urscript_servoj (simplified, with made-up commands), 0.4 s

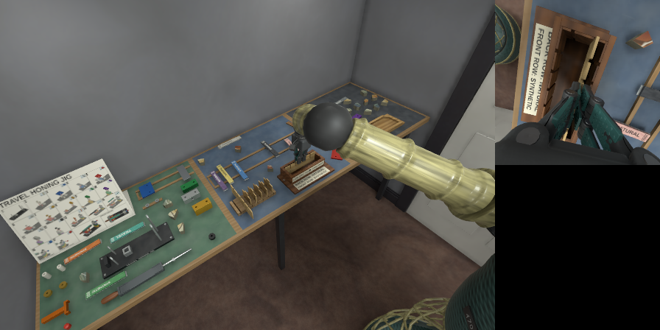R joints 116 3 -56 98 64 -55 51, 619 -673 75, 0 0 -100, 70 -72 0, 3. Torso joints 639. Base. Camera 590 233 954, 23 -67 -71, -97 -21 -11
servoj([2.0180, 0.0489, -0.9733, 1.7100, 1.1252, -0.9529, 0.8945])
rq_move(247)
set_torso([0.639])
set_base([0.000, 0.000, 0.0000])

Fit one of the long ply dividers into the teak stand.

servoj([2.0175, 0.0498, -0.9719, 1.7097, 1.1256, -0.9519, 0.8940])
rq_move(213)
set_base([0.000, 0.000, -0.0002])
